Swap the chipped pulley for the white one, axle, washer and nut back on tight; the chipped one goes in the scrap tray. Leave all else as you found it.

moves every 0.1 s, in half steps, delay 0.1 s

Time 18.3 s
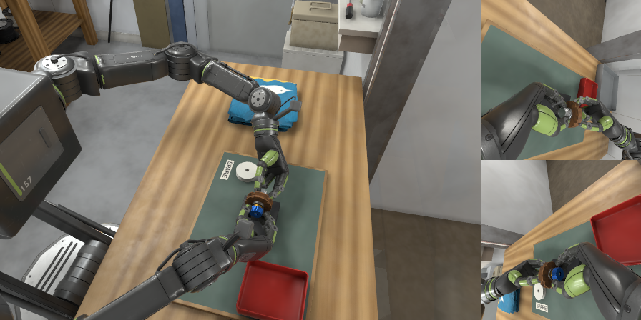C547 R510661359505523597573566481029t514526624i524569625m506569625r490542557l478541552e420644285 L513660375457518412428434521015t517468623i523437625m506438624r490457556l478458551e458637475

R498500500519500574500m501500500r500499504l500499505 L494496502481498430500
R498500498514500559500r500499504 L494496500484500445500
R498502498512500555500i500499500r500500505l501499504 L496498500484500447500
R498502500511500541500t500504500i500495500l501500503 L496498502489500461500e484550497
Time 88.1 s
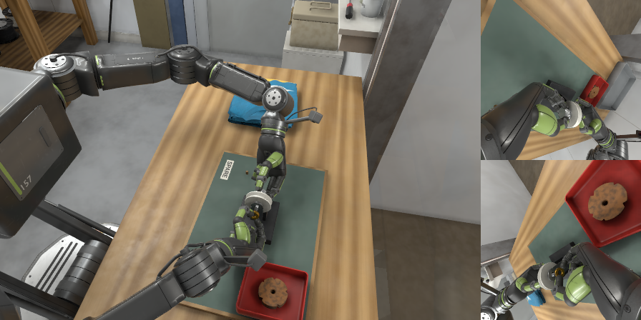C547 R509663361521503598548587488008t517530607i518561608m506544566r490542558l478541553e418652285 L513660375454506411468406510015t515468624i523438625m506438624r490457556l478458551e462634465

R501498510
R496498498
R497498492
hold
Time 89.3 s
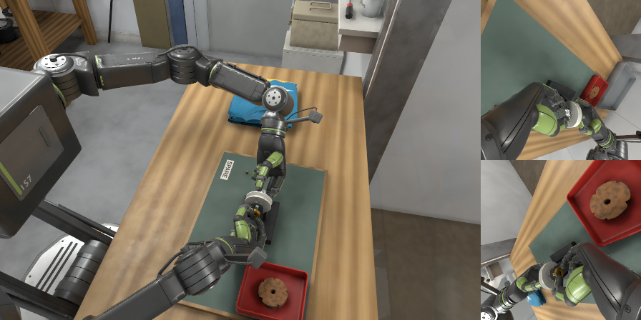C547 R509662362521503598549586487008t517530607i518561608m506544566r490542558l478541553e418652286 L513660375454506411468406510015t515468624i523438625m506438624r490457556l478458551e462634465

R499496508
R499496508
R499498508
R499498508
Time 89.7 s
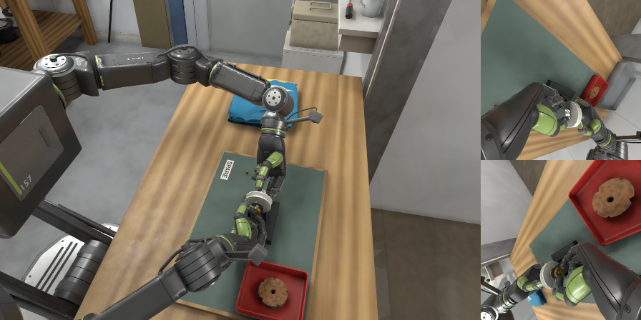C547 R509662363521503598549586487008t517530607i518561608m506544566r490542558l478541553e419652286 L513660375454506411468406510015t515468624i523438625m506438624r490457556l478458551e462634465

hold
hold
hold
Rt500501499i500498499
Rt500499500i500501500
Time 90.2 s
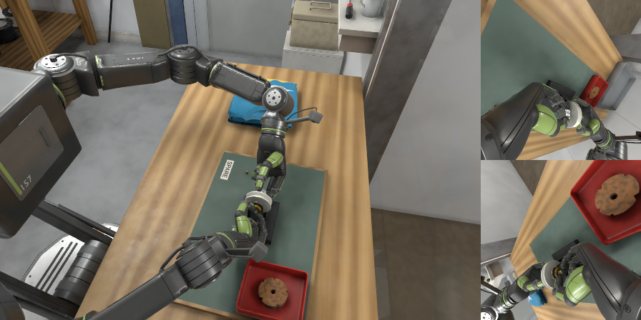C547 R510662364521502598549586487008t517530607i518561608m506544566r490542558l478541553e419652287 L513660375454506411468406510015t515468624i523438625m506438624r490457556l478458551e462634465

R498498500t500497500i500503500
Rt500495501i500505500
Rt500496500i499507500m500499503r500500502l500500502
Ri499505500m500499505l500500503
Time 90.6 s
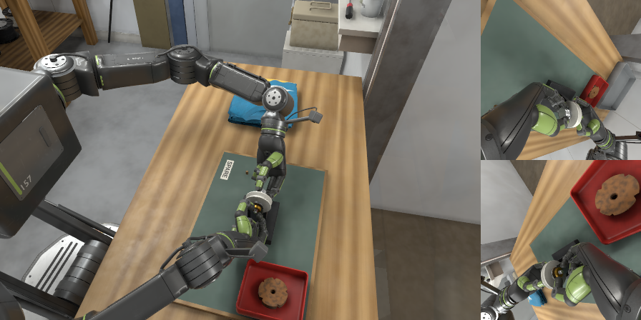C547 R510662364521503598549586487013t517526607i518565608m506544566r490542558l478541553e419652287 L513660375454506411468406510015t515468624i523438625m506438624r490457556l478458551e462634465

Rm500500506l501498505
Rm500500505r500500502l501498503
R493492483l501499503
R487484461m500500502r500500502l500500502
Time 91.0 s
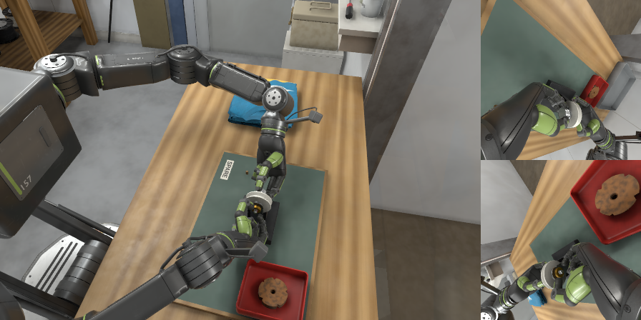C547 R510662364521503598549586488016t517525607i517569608m506544573r490541561l479539558e419652287 L513660375454506411468406510015t515468624i523438625m506438624r490457556l478458551e462634465

R486482451r500500502
R485482453r500500502
R490488471r500500502
Lt503483494i499508498
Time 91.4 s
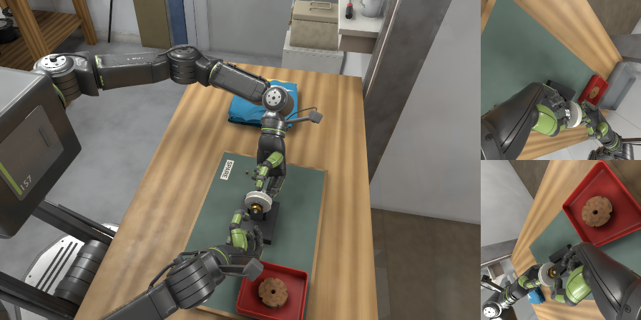C547 R507659354521503598549586487016t517525607i517569608m506544574r490541564l478539559e415651282 L513660375454506411468406510015t515468624i523438625m506438624r490457556l478458551e462634465

R498498498r500499501
Rr500499501
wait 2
Ri500500501
Rt501497506i500505508m500500507
